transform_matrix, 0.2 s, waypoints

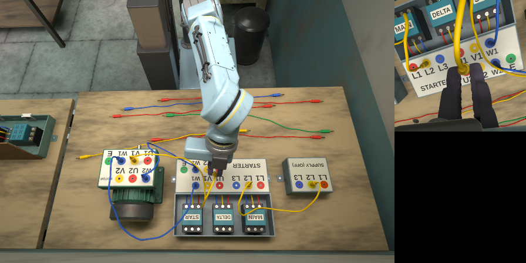R 41 -613 217, -7 -40 -91, -99 13 2, 10. Base. Camera 13 -753 779, -3 40 -92, 100 -1 -4
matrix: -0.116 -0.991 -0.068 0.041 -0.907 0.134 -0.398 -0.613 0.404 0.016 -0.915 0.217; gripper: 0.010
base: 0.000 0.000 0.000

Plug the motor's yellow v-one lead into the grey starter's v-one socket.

matrix: -0.048 -0.998 -0.039 0.027 -0.859 0.061 -0.508 -0.617 0.509 0.009 -0.861 0.184; gripper: 0.000
